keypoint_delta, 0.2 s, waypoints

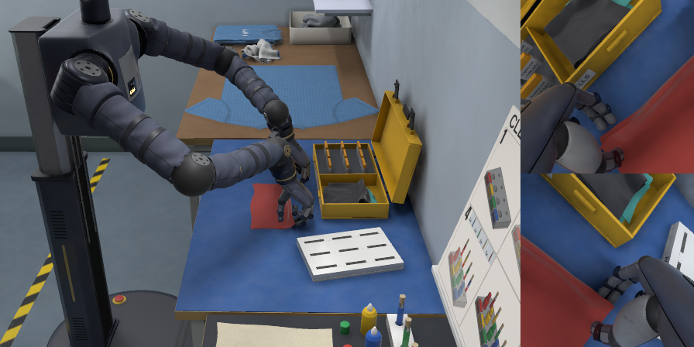R 68 921 1420, -31 95 -4, 94 31 11, 30, tips 15 24 124, 24 69 125, 6 70 125, -10 41 65, -21 39 59. L 72 921 1626, -30 95 5, -94 -31 16, 31, tips 15 -24 124, 23 -70 125, 6 -70 125, -10 -40 66, -21 -39 59. Base. Camera 946, -1 48 88, 100 1 0

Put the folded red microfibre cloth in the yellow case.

R505483500488496498514505501t500493500i500507500m500507500r500500500l500500500 L504484499484495504518505498t500509500i500491500m500491500r500500500l500500500 B500500500
